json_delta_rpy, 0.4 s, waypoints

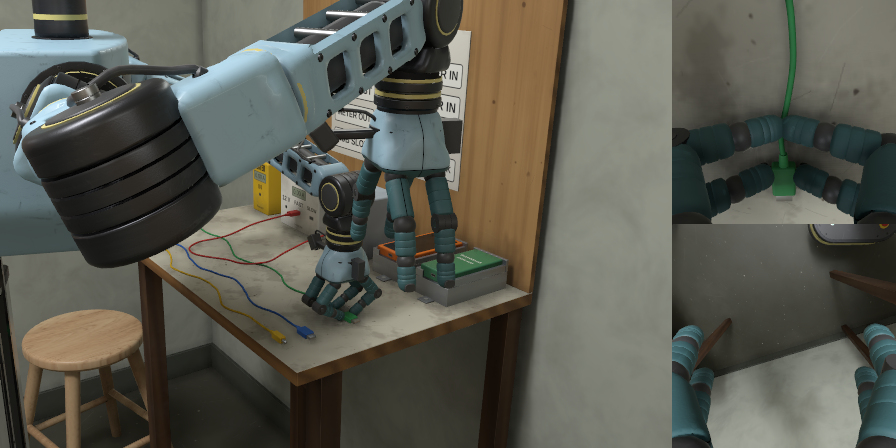R 353 -353 283, 0 0 -100, 0 100 0, 112, tips 19 -66 131, 19 66 131, -19 66 131, -19 -66 131. L 439 87 -9, -1 5 -100, 95 33 0, 0, tips 19 5 108, 19 -7 108, -19 -14 106, -19 14 106. Base. Camera 102 -947 520, 29 90 -32, 96 -29 2

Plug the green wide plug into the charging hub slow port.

{"right": {"position": {"x": 1.3, "y": 0.7, "z": 0.0}, "rotation": {"roll": -0.1, "pitch": 0.0, "yaw": 0.0}}, "left": {"position": {"x": -1.1, "y": 4.8, "z": 29.1}, "rotation": {"roll": 0.0, "pitch": 0.4, "yaw": 0.6}, "thumb": {"thumb_x": 0.0, "thumb_y": -11.1, "thumb_z": -9.3}, "index": {"index_x": 0.0, "index_y": 17.5, "index_z": -15.3}, "middle": {"middle_x": 0.0, "middle_y": 14.7, "middle_z": -10.2}, "ring": {"ring_x": 0.0, "ring_y": -14.7, "ring_z": -10.2}}, "base": {"forward": -0.2, "left": 0.3, "turn_left": 0.0}}
